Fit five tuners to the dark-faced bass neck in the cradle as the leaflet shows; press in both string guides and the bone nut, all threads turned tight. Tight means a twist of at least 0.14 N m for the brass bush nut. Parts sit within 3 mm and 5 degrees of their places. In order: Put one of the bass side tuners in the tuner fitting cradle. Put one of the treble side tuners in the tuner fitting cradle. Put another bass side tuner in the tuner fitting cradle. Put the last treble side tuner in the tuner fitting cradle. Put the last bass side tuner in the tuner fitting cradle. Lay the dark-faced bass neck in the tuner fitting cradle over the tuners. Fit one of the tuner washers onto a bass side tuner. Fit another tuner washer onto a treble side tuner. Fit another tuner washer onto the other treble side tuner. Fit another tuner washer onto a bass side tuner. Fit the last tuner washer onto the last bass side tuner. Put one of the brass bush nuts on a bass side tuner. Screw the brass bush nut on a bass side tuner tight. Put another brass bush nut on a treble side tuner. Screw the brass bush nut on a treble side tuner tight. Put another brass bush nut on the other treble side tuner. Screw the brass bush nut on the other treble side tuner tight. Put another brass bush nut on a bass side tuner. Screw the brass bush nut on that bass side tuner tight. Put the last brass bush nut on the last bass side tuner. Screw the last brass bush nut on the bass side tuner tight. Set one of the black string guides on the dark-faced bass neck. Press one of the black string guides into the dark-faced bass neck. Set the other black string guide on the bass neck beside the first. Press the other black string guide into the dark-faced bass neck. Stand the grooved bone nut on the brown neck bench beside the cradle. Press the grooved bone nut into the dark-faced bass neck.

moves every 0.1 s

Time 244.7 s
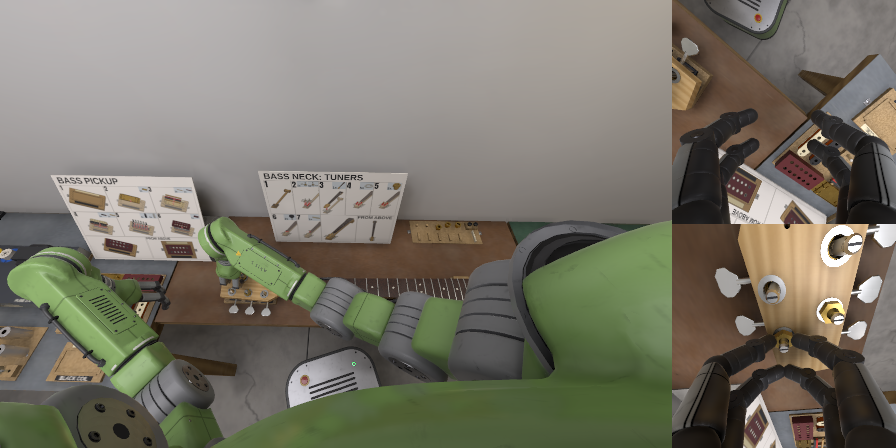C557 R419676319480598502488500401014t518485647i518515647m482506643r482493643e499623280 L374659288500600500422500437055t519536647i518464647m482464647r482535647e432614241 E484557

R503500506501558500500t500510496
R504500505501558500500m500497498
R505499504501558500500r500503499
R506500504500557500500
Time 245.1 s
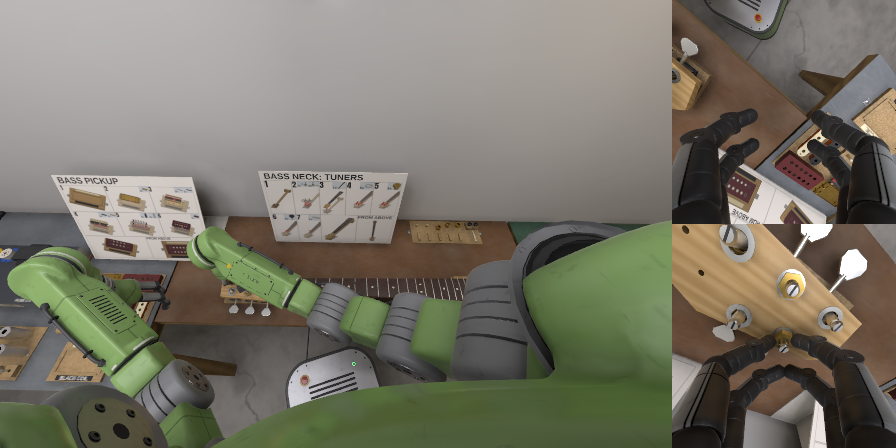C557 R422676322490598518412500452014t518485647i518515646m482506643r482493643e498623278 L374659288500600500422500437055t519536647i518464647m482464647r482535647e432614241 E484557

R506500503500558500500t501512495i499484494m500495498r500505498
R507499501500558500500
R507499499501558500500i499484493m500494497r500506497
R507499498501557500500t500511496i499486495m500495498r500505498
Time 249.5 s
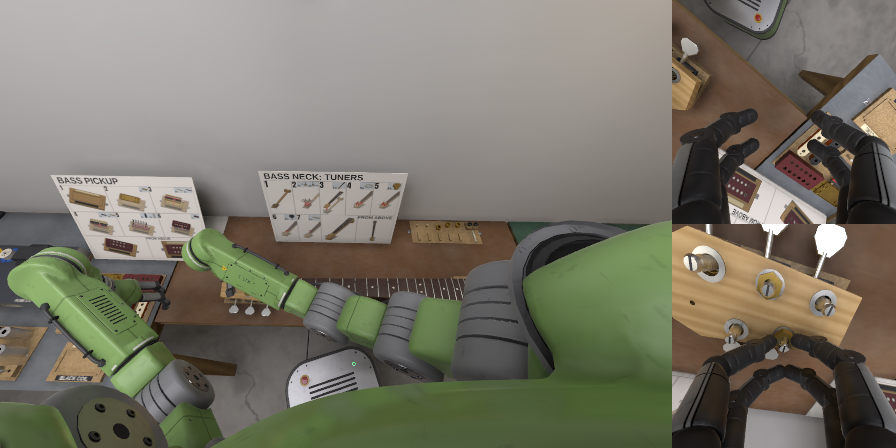C557 R423676323496598520401500484013t518486646i518515646m482506643r482495643e496622278 L374659288500600500422500437055t519536647i518464647m482464647r482535647e432614241 E484557

R507499500500557500500
R507499498500557500500t500515493i500479491m500488494r500512494
R506499497500555500500t500513494i500482492m500490495r500510495
R505495498500538500500t500506498i500492497m500496498r500504498
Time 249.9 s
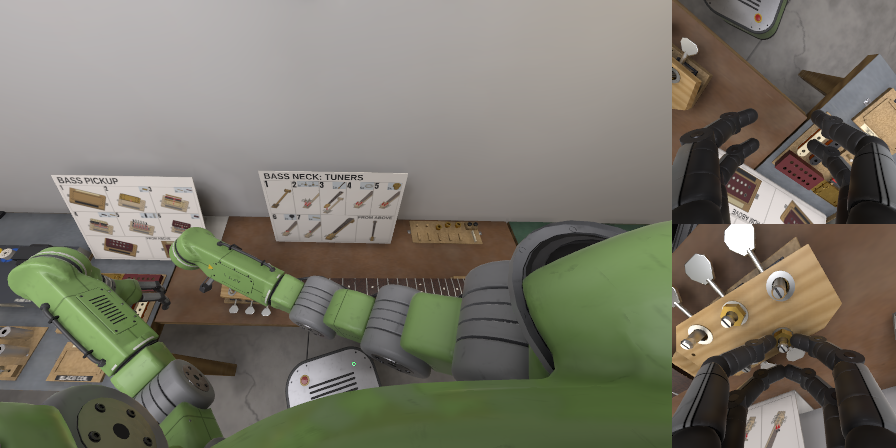C557 R426676322512598517419500559013t518485646i518514646m482506643r482495643e490618280 L374659288500600500422500437055t519536647i518464647m482464647r482535647e432614241 E484557

R502491499t500501500i500501500m500501500r500499500
R499488501500485500500t500499500i500502500
R497490501499459500500t500497500i500505501m500501500r500499500
R496494500500445500500t500497500i500505501m500502500r500498500
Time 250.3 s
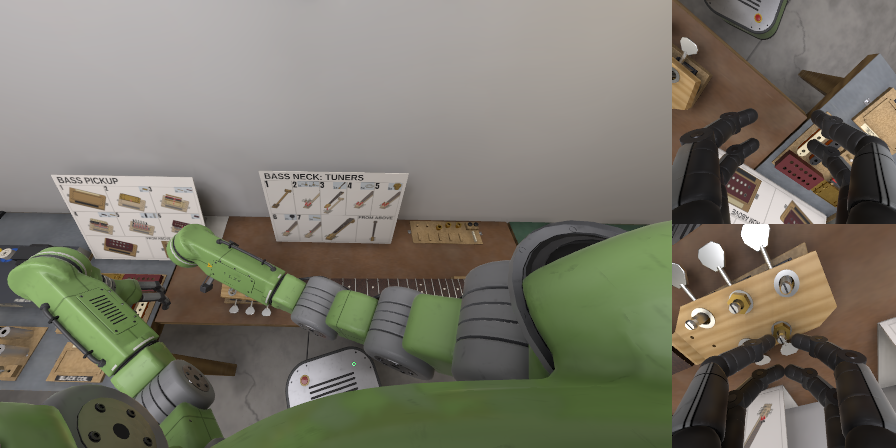C557 R425672322506598520405500530016t518483646i518516646m482508643r482493643e491618279 L374659288500600500422500437055t519536647i518464647m482464647r482535647e433614241 E484557

R496497500500442500500t500497500i500504500m500507501r500492501
R495499499500442500500i500503500m500509502r500490502
R495499498500442500500i500502500m500509502r500491502
R495500496500442500500i500501501m500506502r500494502
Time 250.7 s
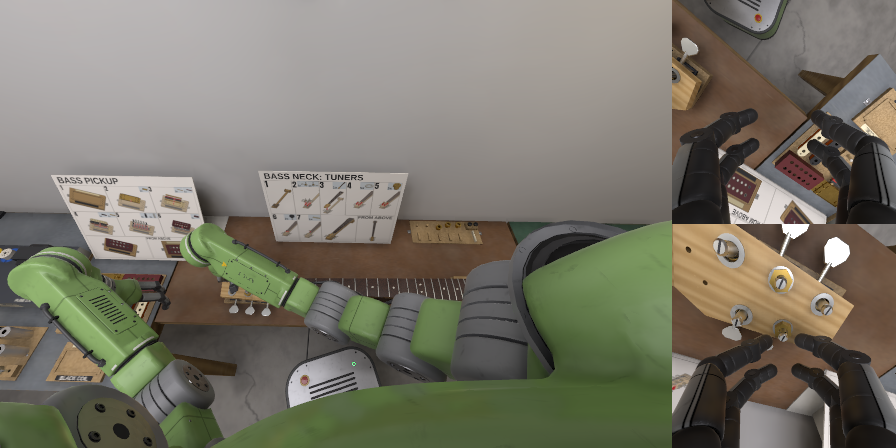C557 R422672322491598519410500457022t518481646i518519646m482516645r482484645e497622278 L374659288500600500422500437055t519536647i518464647m482464647r482535647e432614241 E484557

R496500495500443500500t500499500
R497499494500443500500m500502501r500498501
R499499494500442500500
R500499493500442501500
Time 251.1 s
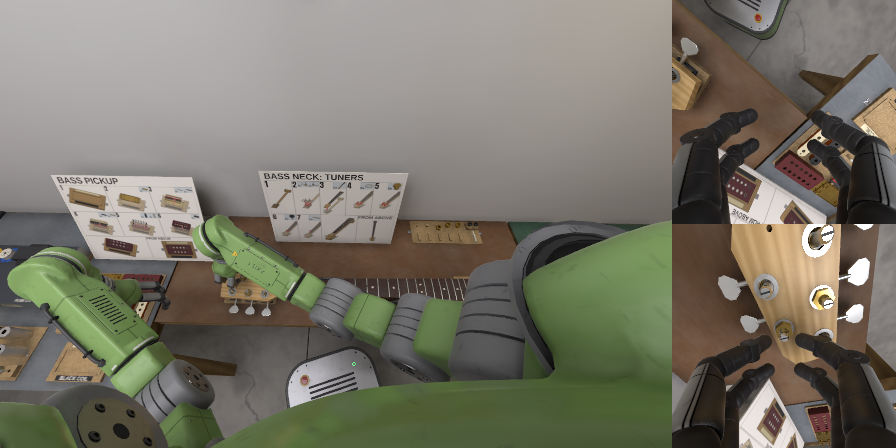C557 R420672320481598506473500404023t518480646i518520647m482519646r482481646e499622280 L374659288500600500422500437055t519536647i518464647m482464647r482535647e433614241 E484557

R501500493500442501500
R502499493500442500500r500499500
R504499493500442500500
R505499494500442500500
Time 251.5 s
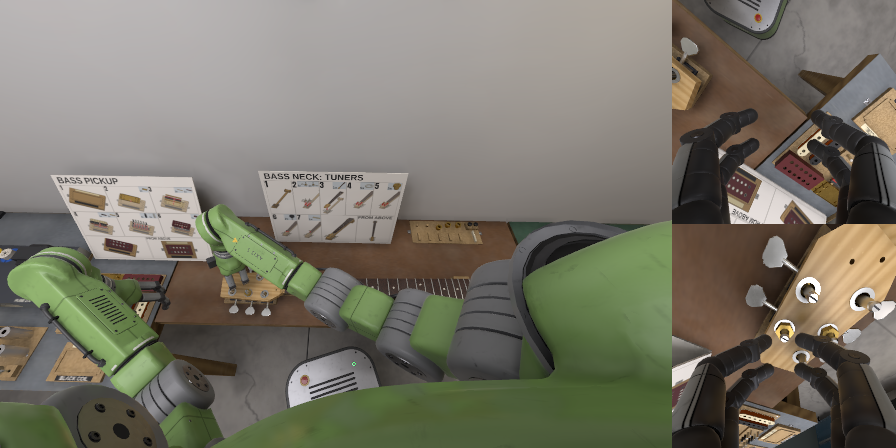C557 R420672316484598487563500422023t518480646i518520647m482519646r482480646e497618284 L374659288500600500422500437055t519536647i518464647m482464647r482535647e433614241 E484557

R506499495500442500500
R507498496500442500500
R508499497500442500500
R508501498500442500500
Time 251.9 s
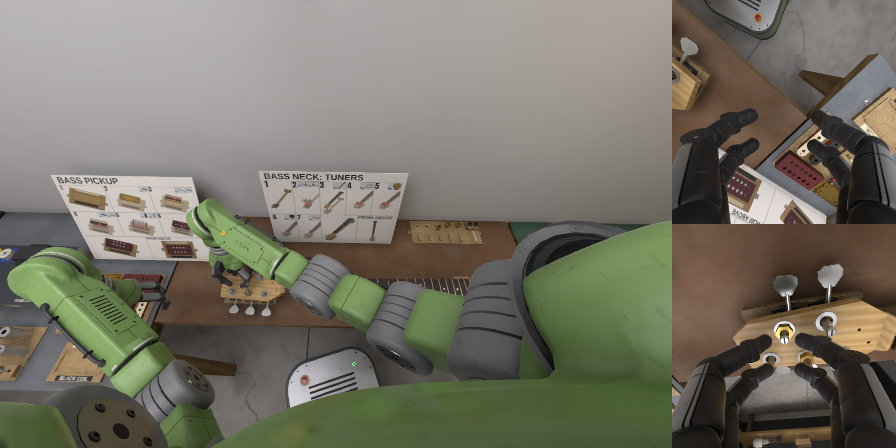C557 R423672315499598479600500496023t518480646i518520647m482519646r482480646e491610287 L374659288500600500422500437055t519536647i518464647m482464647r482535647e433614241 E484557

R508504499500444500500
R506508500500461500500
R503510500500483501500
R502508500
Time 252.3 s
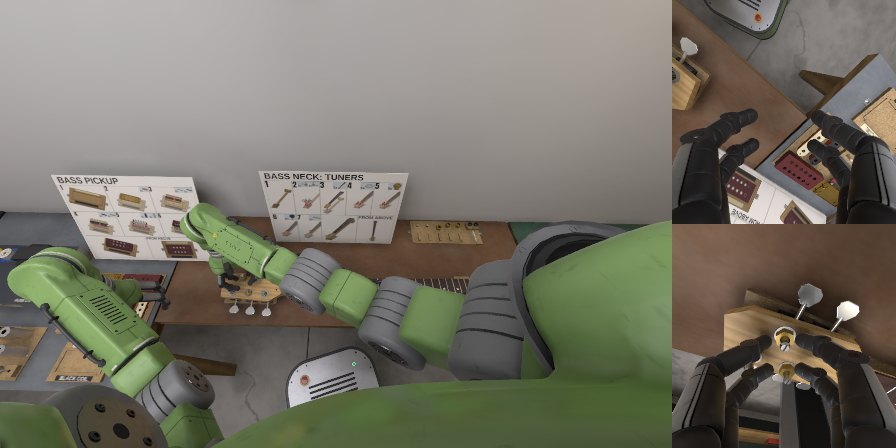C557 R425676315509598481591500541023t518480646i518520647m482519646r482480646e487606288 L374659288500600500422500437055t519536647i518464647m482464647r482535647e433614241 E484557

R502506499t501501500i500498500m500499500r500501500
R502503499t501505500i500495500m500496500r500504500
Re497493502
Rt500505500m500496500r500504500
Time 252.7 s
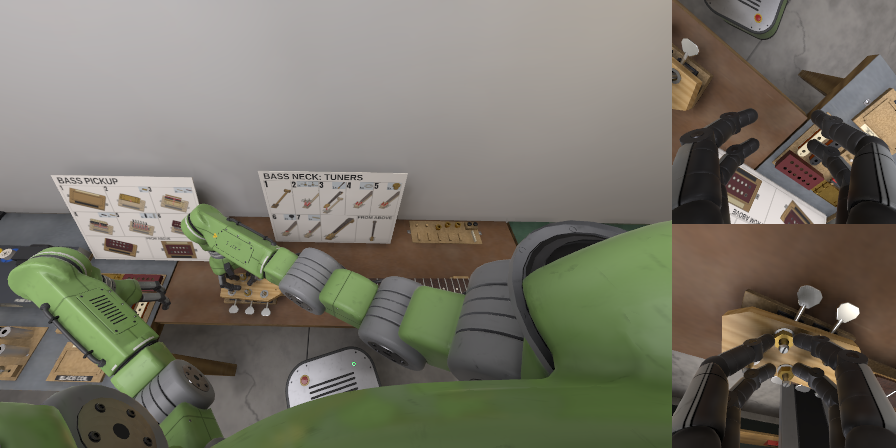C557 R425676315508598481591500541017t519484647i518517647m482516646r482483646e486605289 L374659288500600500422500437055t519536647i518464647m482464647r482535647e432614241 E484557

Rt500499500i500495500m500496500r500505500
Rt500499500i500499500m500496500
Rm500496500r500505500
Rm500496500r500505500
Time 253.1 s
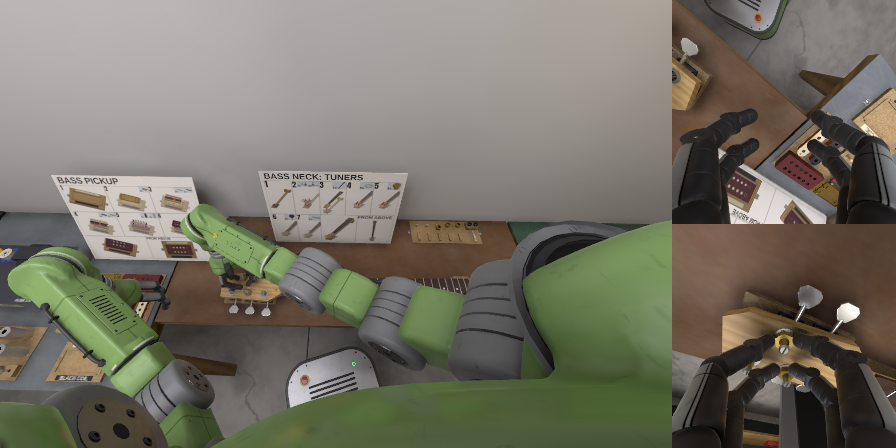C557 R425676315508598482591500541018t519483646i518517646m482512646r482488646e486605289 L374659288500600500422500437055t519536647i518464647m482464647r482535647e432614241 E484557

Rm500496500r500505500
Ri500500501m500496500r500505500
Rm500496500r500505500
Rm500496500r500504500
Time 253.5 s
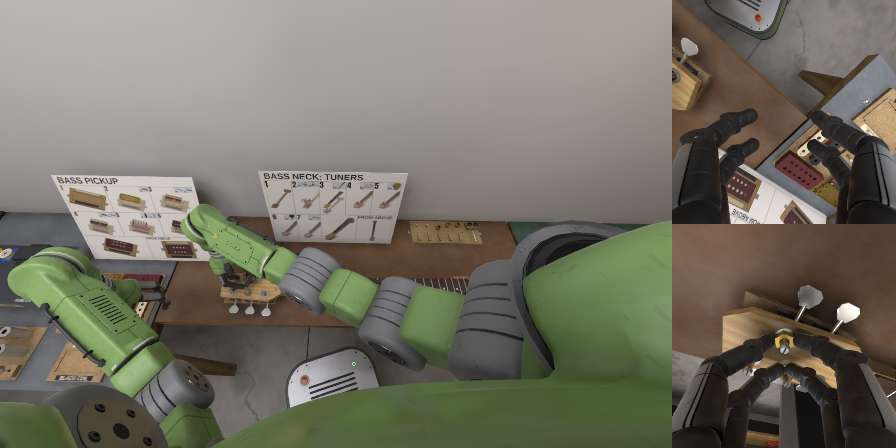C557 R425676315508598482591500541018t519484646i518517646m482508646r482493647e486605289 L374659288500600500422500437055t519536647i518464647m482464647r482535647e432614241 E484557

Rt500507497i500490496m500490495r500510495
Rt500517493i500476489m500477487r500523486
Rt500525487i500464480m500467477r500534476
Ri500464480m500467477r500533476
Rt500524488m500467477
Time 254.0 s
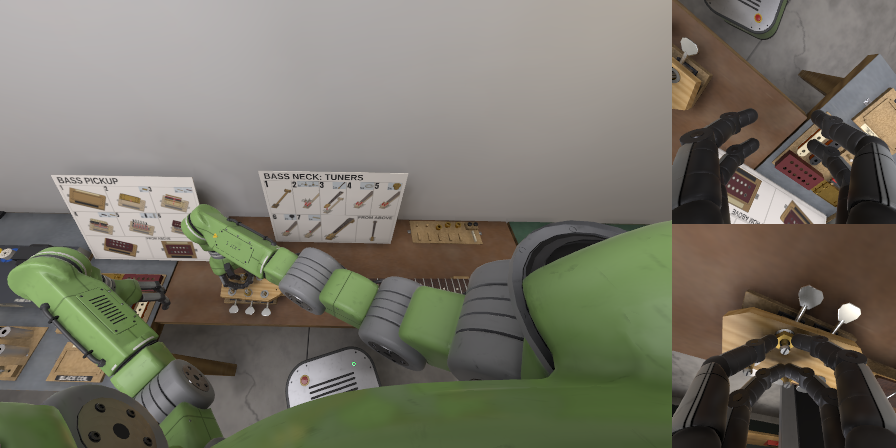C557 R425677315508598481591500541012t519487645i518515645m482505645r482496645e486605289 L374659288500600500422500437055t519536647i518464647m482464647r482535647e432614241 E484557

Rr500533477
hold
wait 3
R501503498500514499500
R500503498500528499500
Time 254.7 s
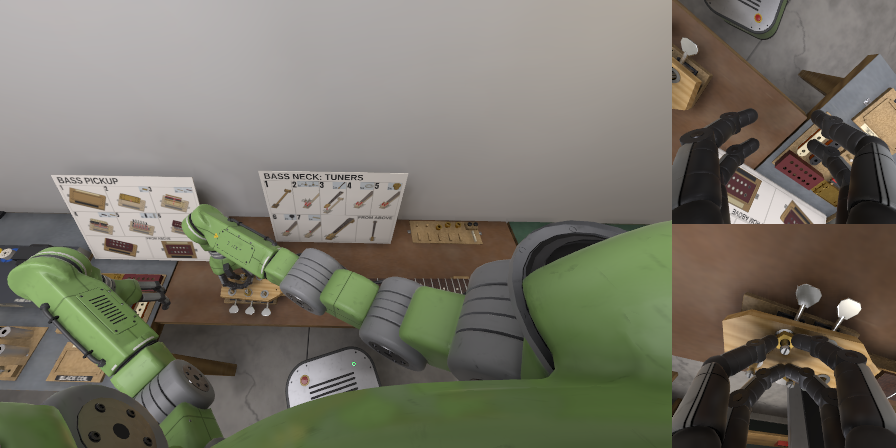C557 R424677315506598481596500529012t518487645i518516645m482505645r482496645e487606289 L374659288500600500422500437055t519536647i518464647m482464647r482535647e432614241 E484557

R499504498499534500500
R499504498499534500500
R499504498499534500500
R498504498499535500500
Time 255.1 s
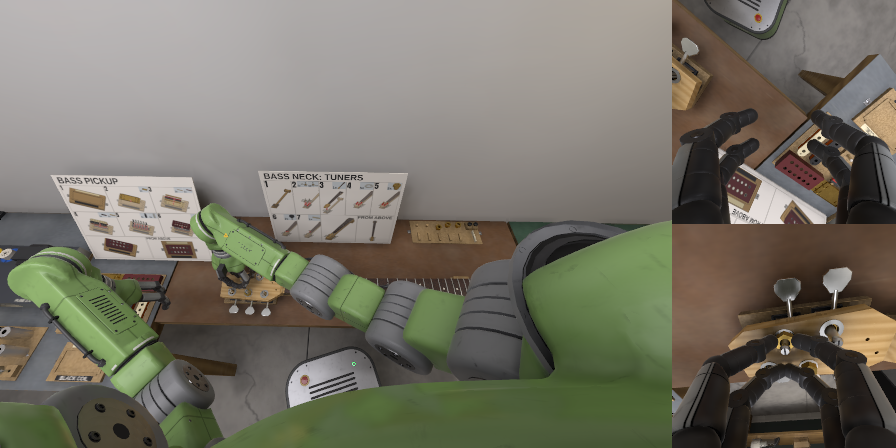C557 R423677315497598480599500487012t518487645i518515645m482505645r482496645e491611288 L374659288500600500422500437055t519536647i518464647m482464647r482535647e432614241 E484557

R498504499499535500500
R499504499499532500500
R500504499499521500500
hold
